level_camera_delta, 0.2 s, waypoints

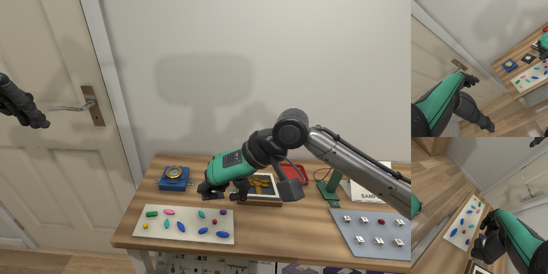R 36 344 290, 3 99 15, -100 2 10, 13, tips 18 27 106, 18 66 108, 6 44 75, -10 40 66, -21 39 59. L -279 137 218, 0 100 0, -7 0 -100, 96, tips 15 12 123, 21 -106 124, 4 -106 125, -13 -107 122, -28 -104 102. Base. Camera 433, -1 53 85, 100 1 0

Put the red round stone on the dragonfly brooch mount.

R496501478485495502501t500500500i500500500m500500500r500500500l499500501 L500500500 B500500500
